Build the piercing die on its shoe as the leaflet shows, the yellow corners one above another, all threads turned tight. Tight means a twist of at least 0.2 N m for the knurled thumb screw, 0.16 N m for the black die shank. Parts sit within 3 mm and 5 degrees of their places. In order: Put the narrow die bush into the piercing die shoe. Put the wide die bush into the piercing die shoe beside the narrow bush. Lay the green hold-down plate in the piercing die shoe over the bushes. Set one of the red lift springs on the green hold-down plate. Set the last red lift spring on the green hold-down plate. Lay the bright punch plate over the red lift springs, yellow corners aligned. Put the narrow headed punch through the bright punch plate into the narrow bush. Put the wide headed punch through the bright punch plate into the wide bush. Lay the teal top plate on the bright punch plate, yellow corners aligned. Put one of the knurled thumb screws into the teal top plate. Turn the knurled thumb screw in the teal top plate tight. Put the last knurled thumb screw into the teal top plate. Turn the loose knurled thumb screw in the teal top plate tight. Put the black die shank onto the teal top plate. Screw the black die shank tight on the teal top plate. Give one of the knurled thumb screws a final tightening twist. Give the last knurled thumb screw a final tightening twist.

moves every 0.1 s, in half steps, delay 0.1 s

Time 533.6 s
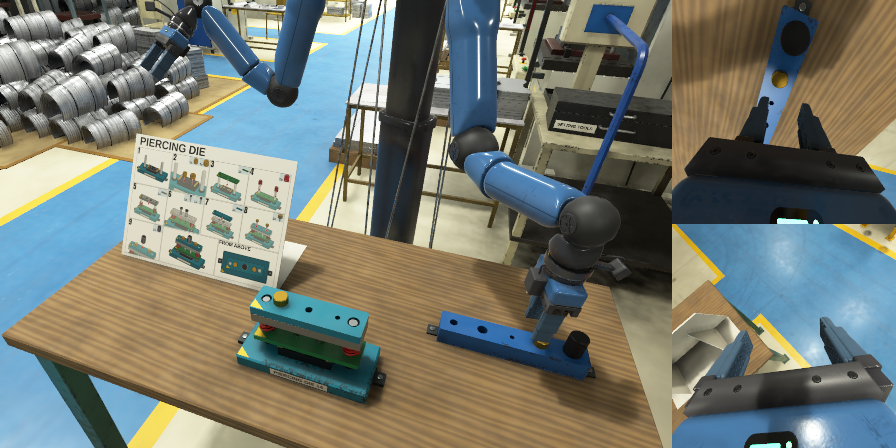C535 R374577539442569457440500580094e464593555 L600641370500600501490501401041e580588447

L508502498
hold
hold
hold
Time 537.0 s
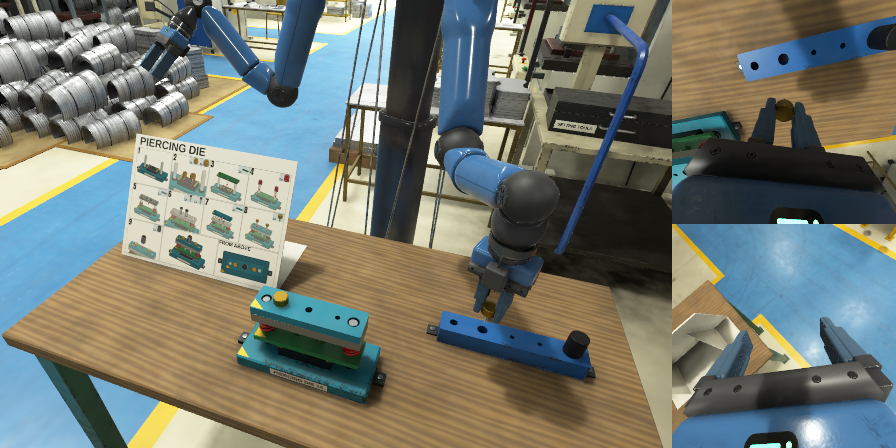C535 R374578539442569457440500580094e464593555 L566628369501600500585499447024e569589447

L404470495501416503500
L404472495500416500500
L404476492500416500500
L402482494499416502500
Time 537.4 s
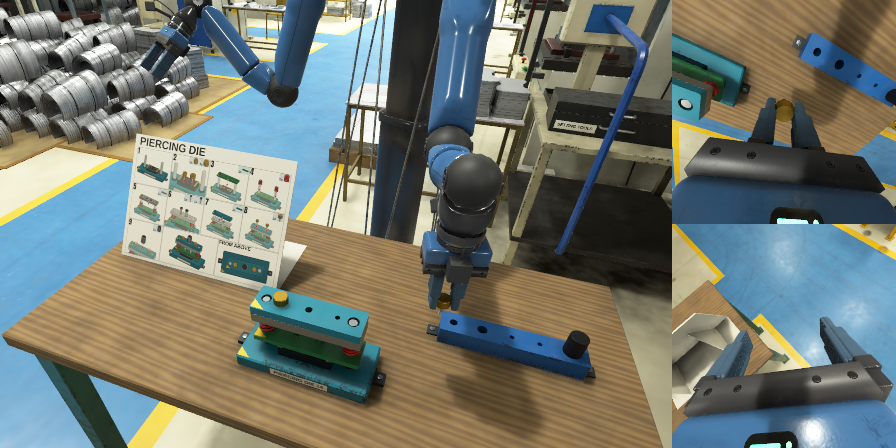C535 R374578539442569457440500580094e464593555 L545623368501600500600499509024e561587442

L404486495499416502500
L405488493499416502500
L405494493499416502500
L405500493500416500500
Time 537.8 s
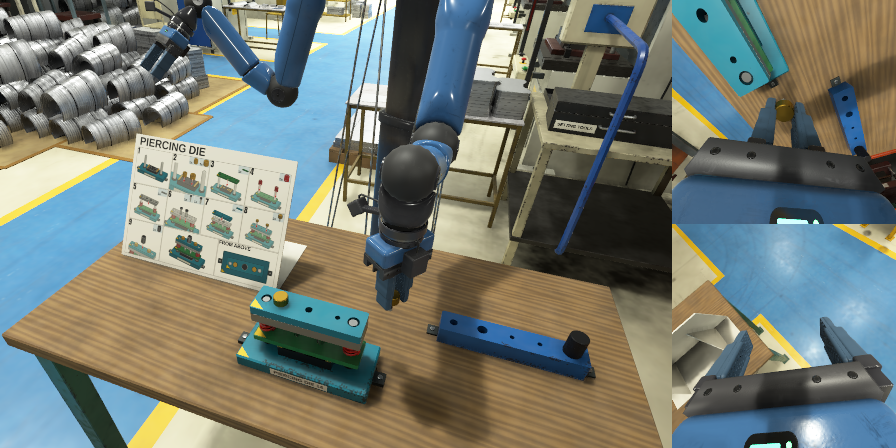C535 R374578539442569457440500580094e464593555 L523620366501600500574500567024e552583438

L410504494500420500500
L426506495499436502500
L448506498499454502500
L474504499499474502500
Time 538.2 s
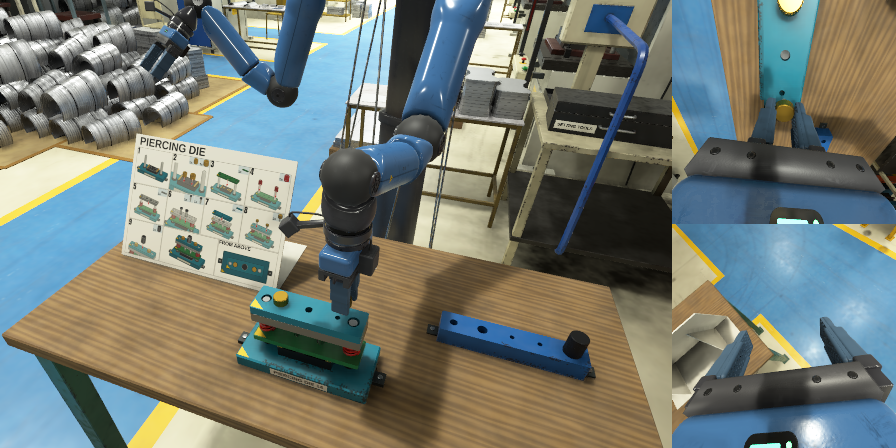C535 R374578539442570457440500580094e464593555 L506622365501600500533500594024e544578434

hold
L502498501
hold
hold
